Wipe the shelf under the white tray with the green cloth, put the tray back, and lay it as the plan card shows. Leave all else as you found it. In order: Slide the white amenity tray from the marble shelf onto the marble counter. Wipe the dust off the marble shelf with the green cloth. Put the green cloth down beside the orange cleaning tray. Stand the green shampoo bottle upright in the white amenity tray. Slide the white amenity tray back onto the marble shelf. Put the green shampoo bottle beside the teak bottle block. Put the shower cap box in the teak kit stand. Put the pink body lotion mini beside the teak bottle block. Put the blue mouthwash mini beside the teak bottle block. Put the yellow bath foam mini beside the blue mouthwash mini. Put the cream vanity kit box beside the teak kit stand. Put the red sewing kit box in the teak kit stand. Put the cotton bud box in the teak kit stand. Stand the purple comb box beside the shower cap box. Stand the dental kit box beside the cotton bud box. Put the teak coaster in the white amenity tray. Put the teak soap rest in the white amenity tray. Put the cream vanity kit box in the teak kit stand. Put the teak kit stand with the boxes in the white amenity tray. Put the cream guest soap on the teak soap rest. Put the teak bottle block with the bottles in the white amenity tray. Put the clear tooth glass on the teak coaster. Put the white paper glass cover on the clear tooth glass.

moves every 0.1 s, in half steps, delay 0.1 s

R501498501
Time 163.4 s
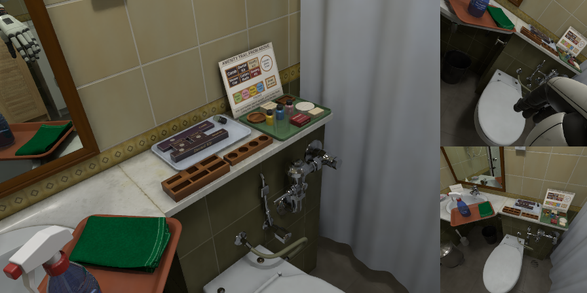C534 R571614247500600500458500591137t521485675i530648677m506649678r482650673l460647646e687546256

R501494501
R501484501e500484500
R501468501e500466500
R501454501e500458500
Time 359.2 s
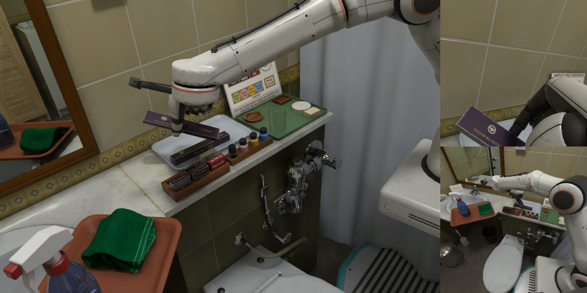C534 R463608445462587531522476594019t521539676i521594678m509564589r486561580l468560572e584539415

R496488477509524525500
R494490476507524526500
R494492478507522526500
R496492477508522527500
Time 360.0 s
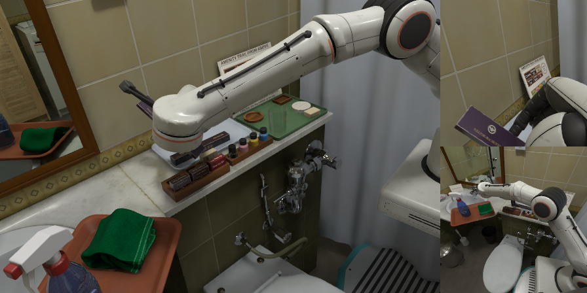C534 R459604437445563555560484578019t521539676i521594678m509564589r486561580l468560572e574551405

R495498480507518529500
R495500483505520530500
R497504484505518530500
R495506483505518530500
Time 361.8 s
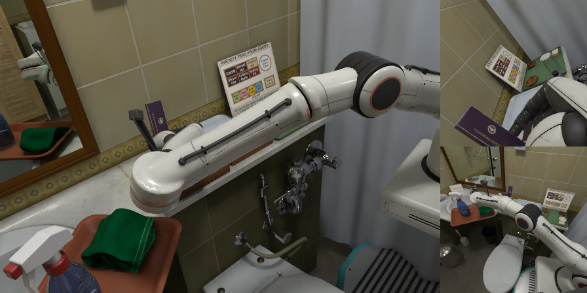C534 R456610430442532575581510558019t521539676i521594678m509564589r486561580l468560572e563574397

R500502500
R503502500501500501500
R504502502
R504502504
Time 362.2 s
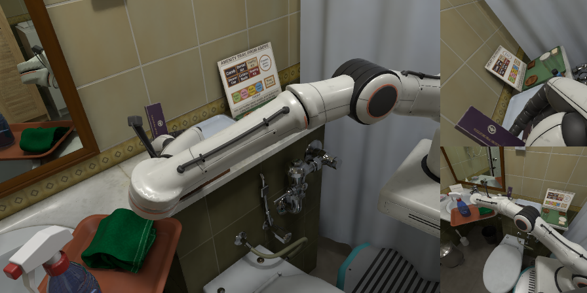C534 R456612430442531575581510558019t521539676i521594678m509564589r486561580l468560572e562575397

R502500509
R501500510
R501500510
R503500506
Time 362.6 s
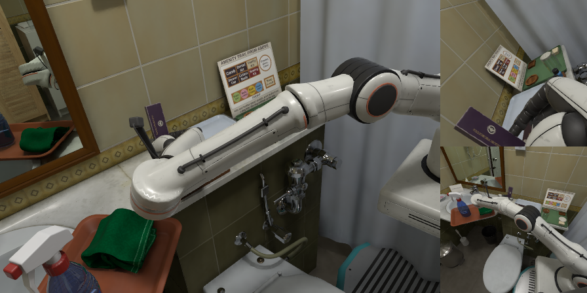C534 R456612432442531575581510558019t521539676i521594678m509564589r486561580l468560572e562574398

R504500502
R504500499
R504502499
R504502496504500502500
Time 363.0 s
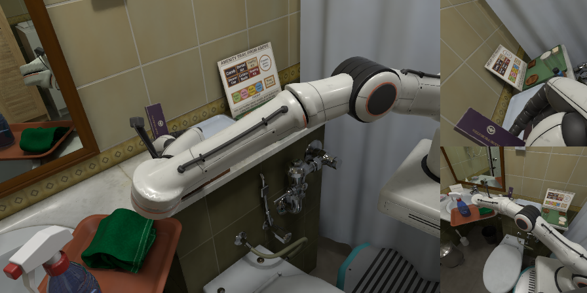C534 R456613432442531575581510558019t521539676i521594678m509564589r486561580l468560572e562574398

R505502490507500502500
R505500493507500502500
hold
hold
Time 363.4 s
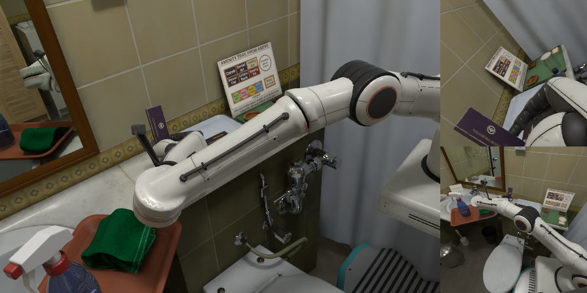C534 R456613431441527576580508559019t521539676i521594678m509564589r486561580l468560572e562575397

R503498500
R503500497501500501500
R506504486511500503500
R511508477521500505500
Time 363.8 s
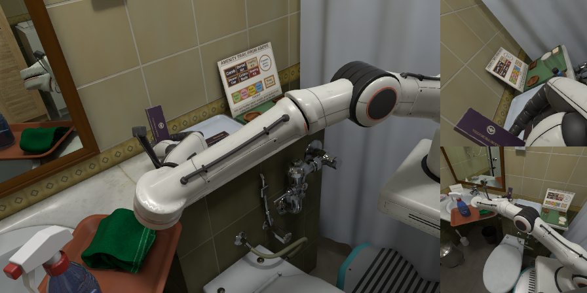C534 R456613430441524577580507559019t521539676i521594678m509564589r486561580l468560572e562577396

R511512471528500507500
R511514474528502510500
R510518478528502510500
R508516482524500508500
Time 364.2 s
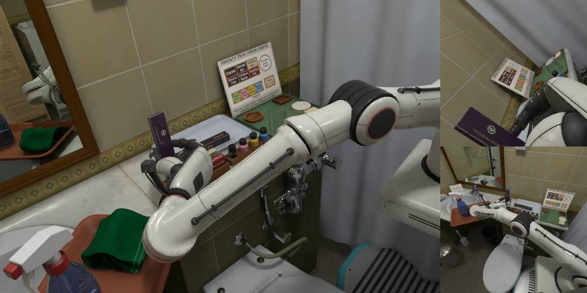C534 R458615424441505580580501560019t521539676i521594678m509564589r486561580l468560572e560586392

R506514489515500505500
R504506499
R503502503
hold
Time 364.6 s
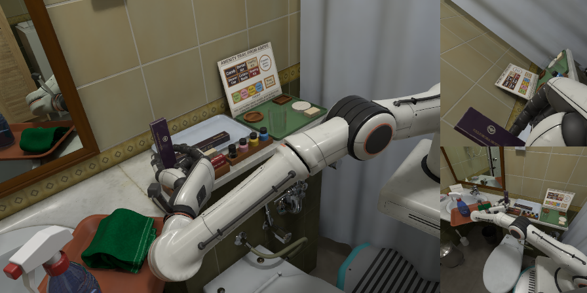C534 R459617423440498580580498560019t521539676i521594678m509564589r486561580l468560572e560590391

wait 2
Rt500508498i501492498
Rt499500500i500499500
Rt500499500i500501500
Rt500499500i500501500
Rt500499500i500502500
Rt500498500i500502500
Rt500495500i500504500m500498506r500497504l501497503
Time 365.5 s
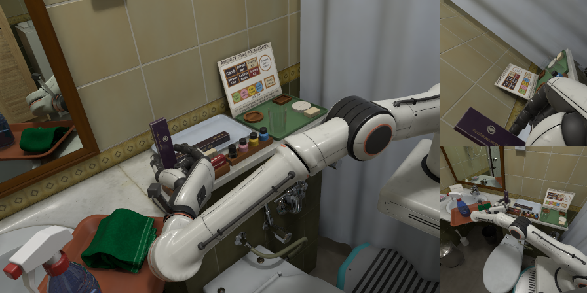C534 R459617423440498580580498560024t521536677i521597678m509564589r486561580l468560572e560591391

Rt500496500m500499508r500498504l500498504
Rt501498500m499500508r500497509l501498508
Rm499499508l501500505
R507496493m500499507r500499504l501500503
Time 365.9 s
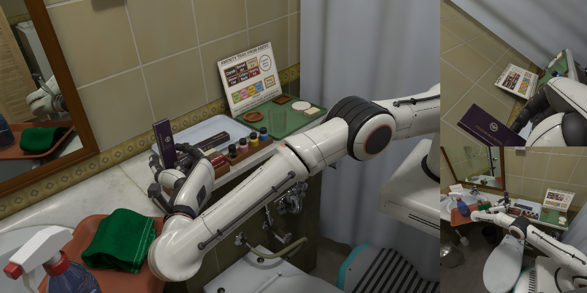C534 R459617423440498580580498560028t521533677i521601678m509562599r486557589l469557580e560591391

R515492484m500499505r500500503l500500502
R523488474i500499500m500500503r500500503l500500502
R527486467r500500503l500500502
R523488471r500500503l501500502
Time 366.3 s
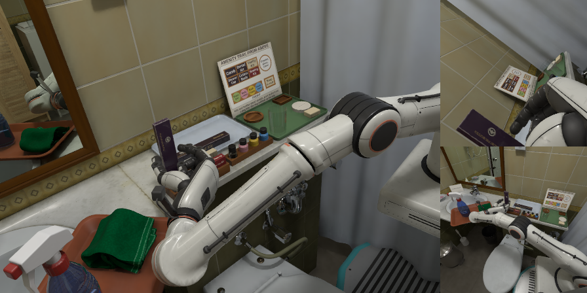C534 R463616417440499580580498560028t521533677i521601678m509561604r486557592l469557582e562587389

Rm500501501r500500502
Rl501499501
R503498503
Rl500499501
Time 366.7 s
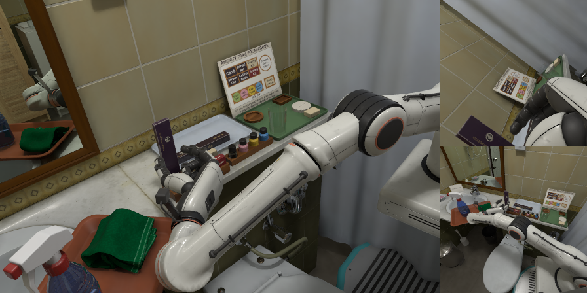C534 R464615416440499580580498560028t521533677i521601678m509562605r486557594l470556584e562586388

hold
hold
hold
hold
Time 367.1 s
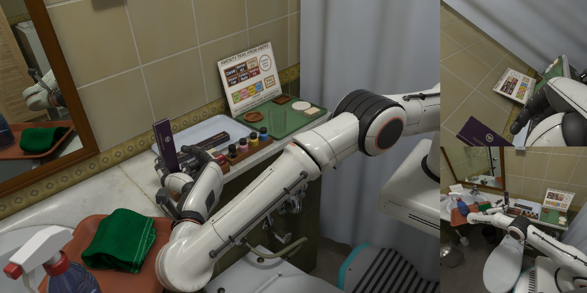C534 R464615416440498580580498560028t521533677i521601678m509562605r486557594l469555585e562586388

R509494495500498494500t500501500i500498500
R515490489502496487500t500505499i500494499m500500499r500500498l501500499
R518486490501496480500t500502500i500497500m500500501r500500499l501500500
R517488492500496473500t500503499i500496499m499500500
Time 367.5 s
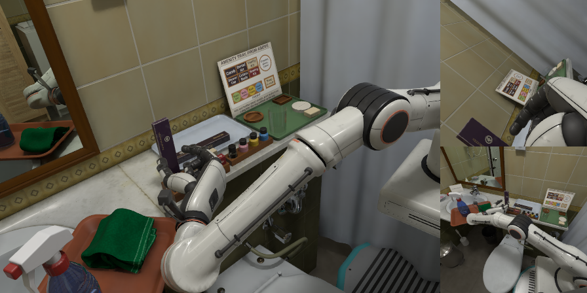C534 R466614414439503579578491561023t521536676i521598678m509562605r486557593l470555584e564580387

R519486497498494467500t500508499i501492499m500500497r500500497l500501498
R517488501498494464500t500501500i500498500m500501500r500500501l500500501
R515488505496496463500t500504499i500495499m500500499r500500499l500500499
R514490506496496463500t500496501i499504501m500500503r500500502l500500501
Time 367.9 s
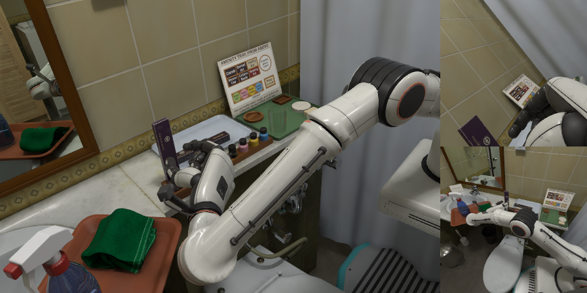C534 R469613414438520576570471565017t521539676i522594677m509562604r486557593l470556584e569569388

R512488511495496464500m500500502
R511490512492496464500t500496501
R509492516492494464500i500501500
R509492516492494464500
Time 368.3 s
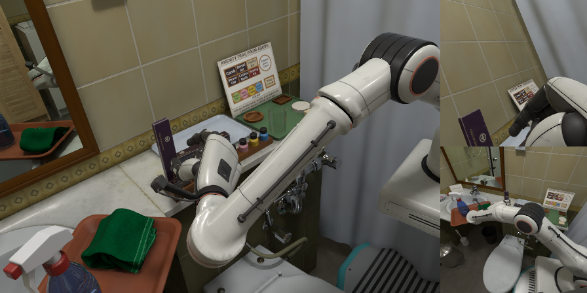C534 R471612416443540572557456569022t521536676i521597678m509562605r486557594l469556584e574559391

R509494519489494464500
R506492522488492465500
R506494524488492465500
R506494524486492467500
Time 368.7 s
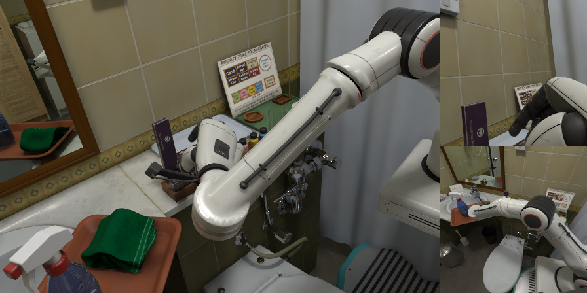C534 R473612420453560565540448576023t521536676i522597678m509562606r486557594l469556584e578551395

R504496526485490468500
R506496527483490467500
R505496530483488467500
R504496531483486469500
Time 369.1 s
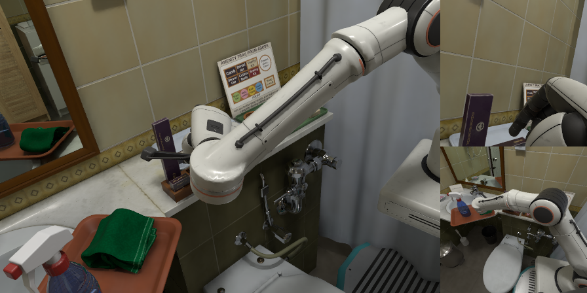C534 R474613425466577554520450584023t521536676i522597678m509562606r486557594l469556584e582544401

R504500534482486471500
R501500534480486472500
R501502537479484473500
R502502538480482475500
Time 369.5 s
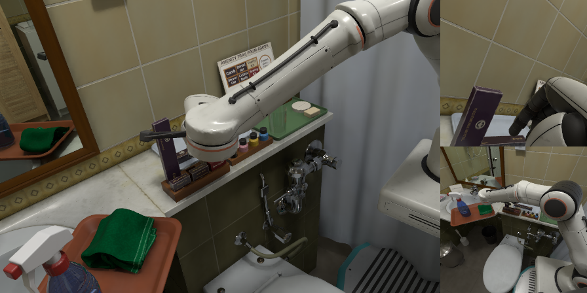C534 R474615433482591537497461592023t521536676i522597678m509562606r486557594l469556584e586539408

R502502541479480476500
R502504544478478479500
R502508547477476480500
R500510548478476482500
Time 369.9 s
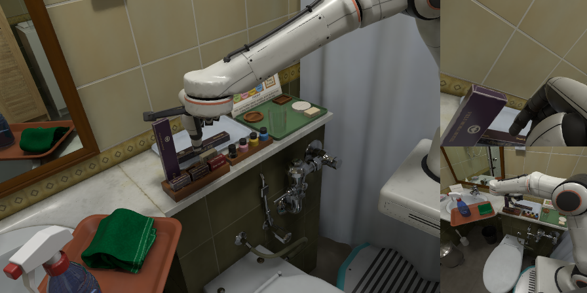C534 R475617440492597522479476595023t521536676i522597678m509562606r486557594l469556584e590534416

R499512552478474485500
R498514555478474487500
R497520559478472490500
R495524563481470493500
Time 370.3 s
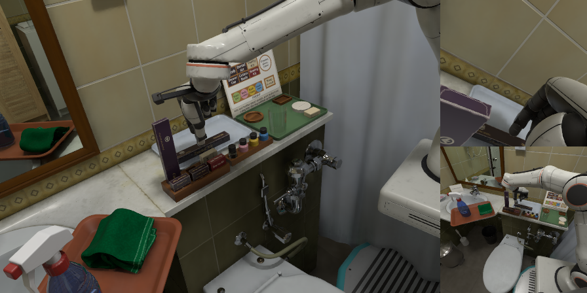C534 R474621451501600505458495591023t521536676i522597678m509562606r486557594l469556584e592532424

R494530562482472498500
R491536556484478501500
R492538542490486501500
R494534524496492501500
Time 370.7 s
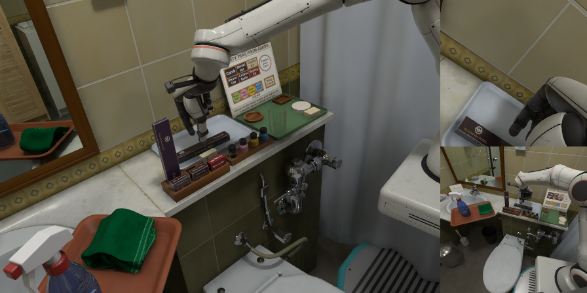C534 R471629462504600495443507582023t521536676i522597678m509562606r486557594l469556584e591533431

R498518510
R503506503
hold
hold
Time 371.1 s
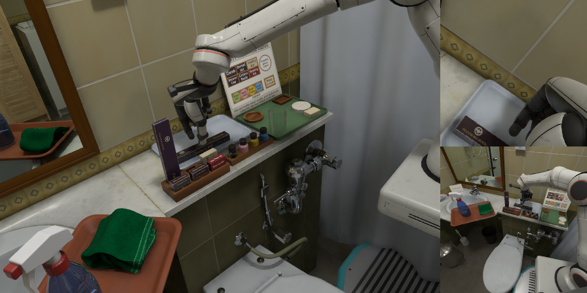C534 R471632463504600494442507581023t521536676i522597678m509562606r486557594l469556584e590534432

R501514499500502500500
R503528497
R503532497
R501524499
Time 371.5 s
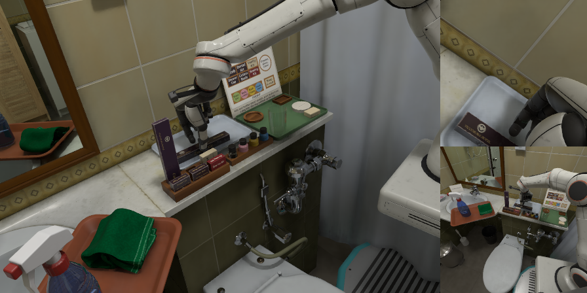C534 R471637463504600494442507581023t521536676i522597678m509562606r486557594l469556584e589535432

R503514500
hold
hold
hold
Rt500503500i500497500
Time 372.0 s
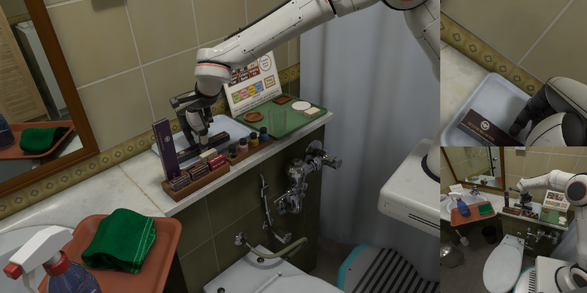C534 R471639463504600494442507581022t521537676i522597678m509562606r486557594l469556584e588535432

Rt500505500i500494500
hold
Rt500504500i500494500
Rt500504500i500494500
Ri500494500
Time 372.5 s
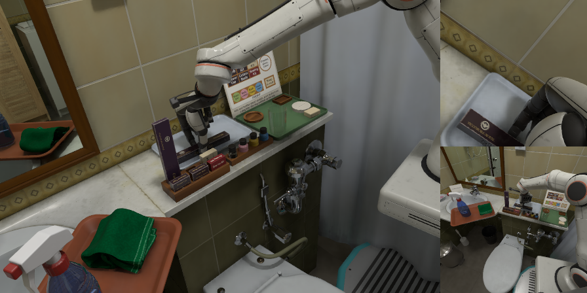C534 R471639463504600494442507581013t522542676i522590678m509562606r486557594l469556584e588535432

Rt499500500i500498499
Rt500505499i501493498m500500498r500500498l501500499
Rt501512497i502488496m500499495r500500496l501500496
Rt501516496i502486496r500500496
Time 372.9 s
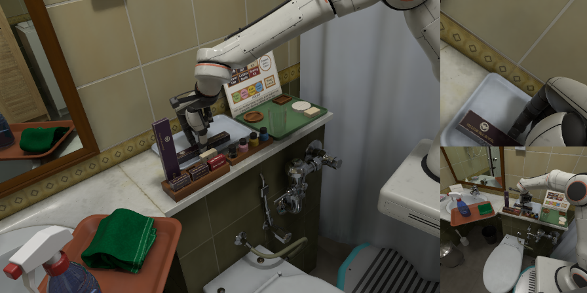C534 R471639463504600494442507581012t521542677i522587678m509562605r486557593l470556584e588535432

Rm500500495r500500496l501501496
Rt501516496i502486496m500500495r500500496l501501496
Rr500501496
Rm500500496r500501496l500501497
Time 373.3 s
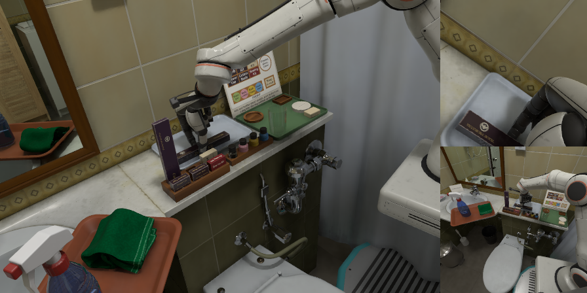C534 R471639463504600494442507581010t521543677i522587678m509562598r486557587l470557578e588535432

Rm500500496r500501496l500501497
R503494500
R503478500t502515496m500500496r499501497l500501497
R501460499500500503500
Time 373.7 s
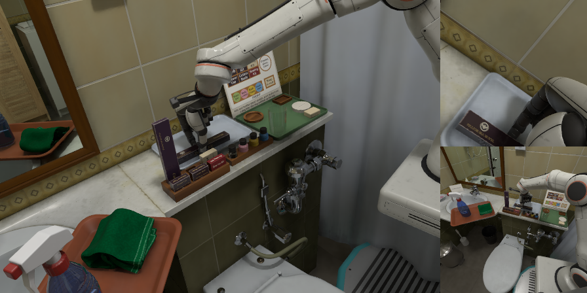C534 R471637463504600494442507581010t521544677i522587678m510562593r486558582l470558574e589535432

R499456499494500511500m500501497r499502498
R497462497488498519500
R495464497483496526500m500502498r500502499
R493458495483498532500
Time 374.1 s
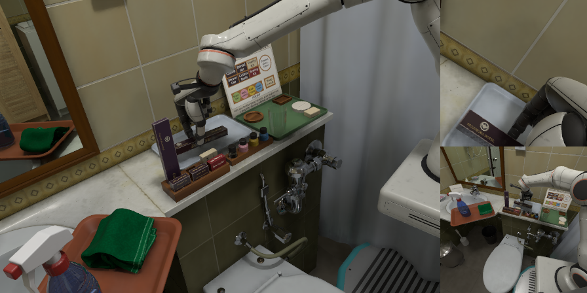C534 R469629462491599486440506580011t522544676i522587678m510563590r486560580l469559573e595530433

R495454494483498534500
R495452494483498534500
R493450495484500533500
R493450495484502533500
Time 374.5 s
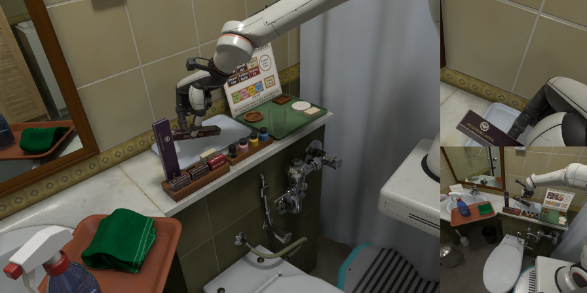C534 R466620460471592476439501579011t522544676i522587678m510564589r486560580l469559573e605526433

R496448496485502535500
R497452500488502535500
R496458501491504532500
R496466498492504526500
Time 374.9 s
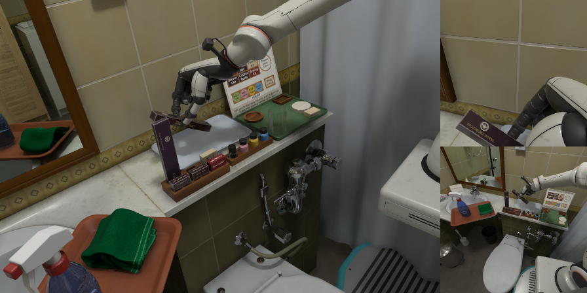C534 R463609459449579468440494580011t522544676i522587678m510564589r486560580l469559573e612523433

R496470498492504524500
R493474501494506524500
R491478502499508525500
R489480499500512527500
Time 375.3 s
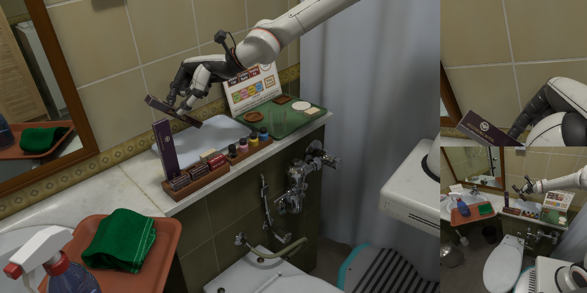C534 R460602459433566466445486583011t522544676i522587678m510564589r486560580l469559573e614522432

R483486496500518530500
R478496493500522530500
R474506486503526527500
R477508480504528526500
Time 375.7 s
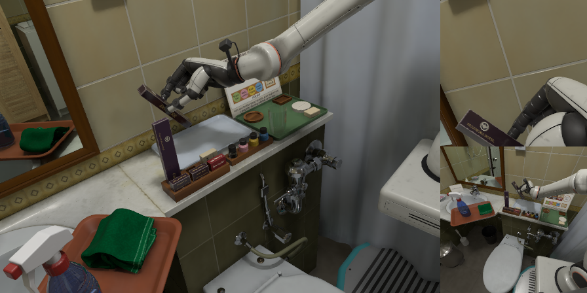C534 R454600458416550479463476590011t522544676i522587678m510564589r486560580l469559573e609524431

R487508477503530524500
R496504477502532523500
R503498479500532521500
R510492481500530521500
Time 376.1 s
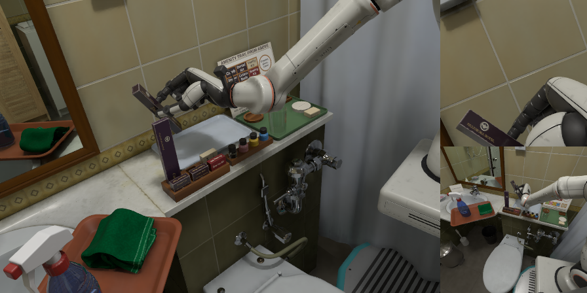C534 R453600455407536501489470595011t522544676i522587678m510564589r486560580l469559573e599528426

R518488481500530521500
R524484481499530523500
R528482480499530523500
R531478478500530524500
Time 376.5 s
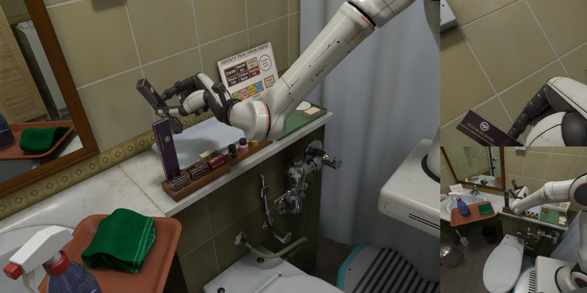C534 R457597453405524519512470595011t522544676i522587678m510564589r486560580l469559573e594531420

R532478476499528525500
R534480475500528527500
R537482472500528527500
R537486467498526528500
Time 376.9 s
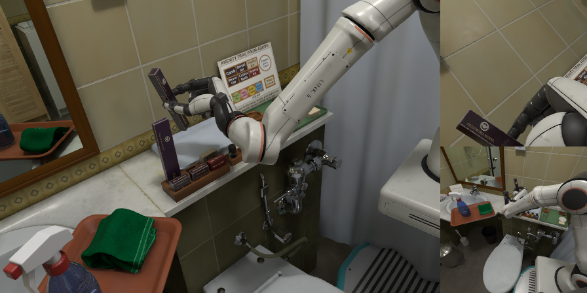C534 R465593450409508540537475590011t522544676i522587678m510564589r486560580l469559573e589535413

R533488462498526531500
R531496459498524531500
R525510453497524532500
R521522452494522532500
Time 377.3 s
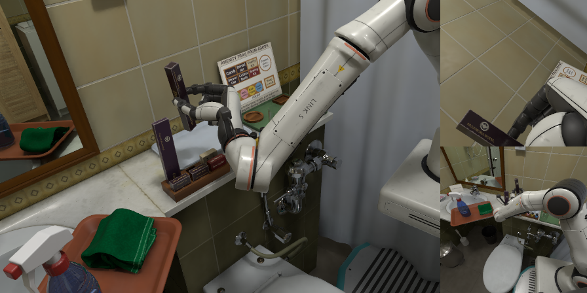C534 R474591442418491556557486581011t522544676i522587678m510564589r486560580l469559573e582542406

R514542447491520532500
R510554451490518531500
R504564459490516528500
R500564467489512523500
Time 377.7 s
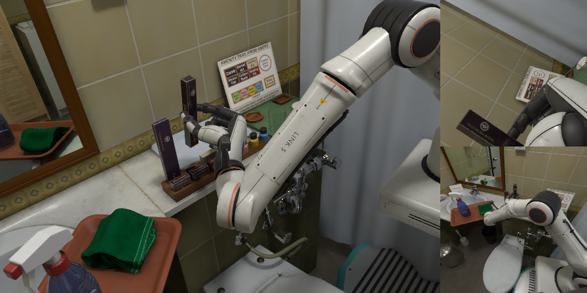C534 R478600432430480569570505572011t522544676i522587678m510564589r486560580l469559573e573556397

R500552482492506515500
R500536492497502508500
R501518499
hold
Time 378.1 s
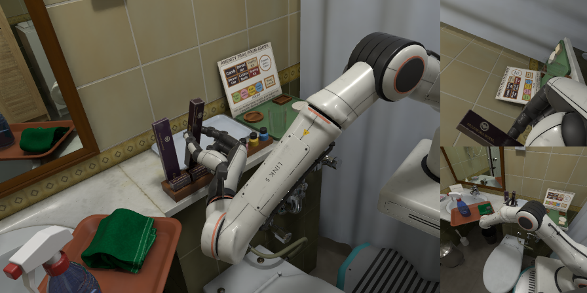C534 R478611429436477574572515567011t522544676i522587678m510564589r486560580l469559573e569564394

hold
R503498500499498501500
R503504500
R501506501497498503500
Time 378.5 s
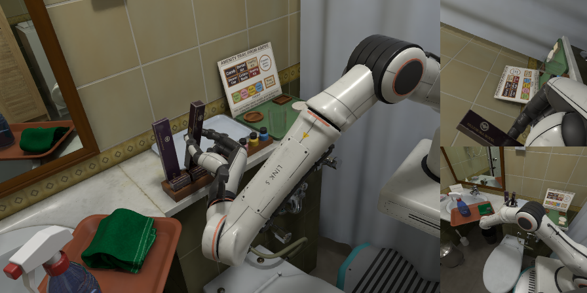C534 R478611429436477573572515568011t522544676i522587678m510564589r486560580l469559573e569563394

R501508501
R501504501
R503504500
R503502500
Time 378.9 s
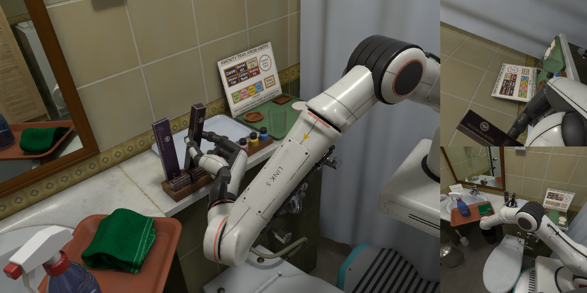C534 R478613429435477573571517568011t522544676i522587678m510564589r486560580l469559573e569564394

R504502499
R507500499
R511500498
R511500498
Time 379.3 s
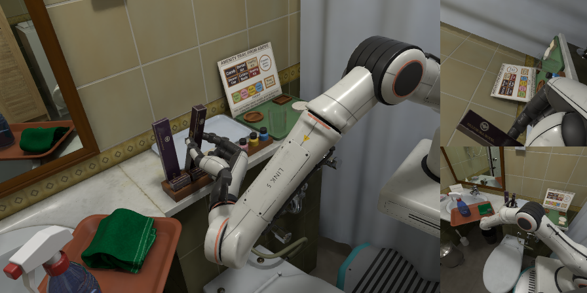C534 R479613429435477573571517568011t522544676i522587678m510564589r486560580l469559573e569564394

R507500499
R503500500500502500500
R501502501
R501502501
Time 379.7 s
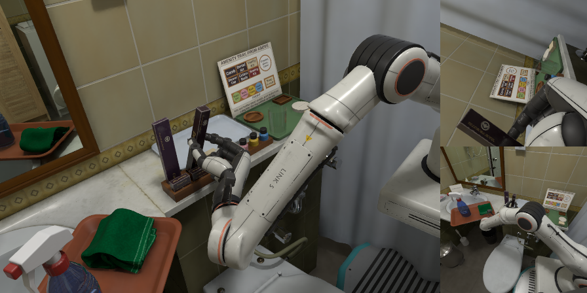C534 R479614428436477573571517568011t522544676i522587678m510564589r486560580l469559573e569564394

R499502501499500499500
R496500501497500494500
hold
hold
